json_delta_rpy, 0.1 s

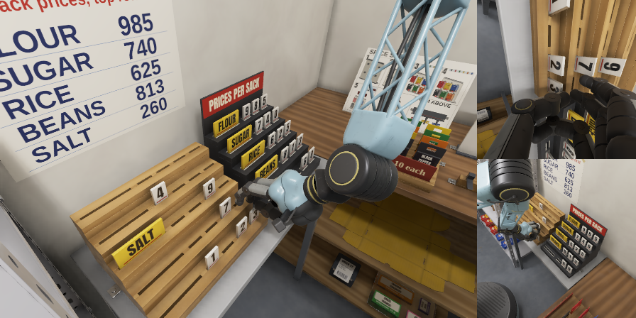R 558 -219 884, 61 -18 -77, 74 -22 64, 1, tips 0 12 162, 30 51 178, 0 36 178, -30 -25 119. Camera 456 196 1364, 29 -74 -61, -93 -37 1

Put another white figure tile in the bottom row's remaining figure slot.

{"arm": {"position": {"x": 3.8, "y": 12.6, "z": -0.8}}}
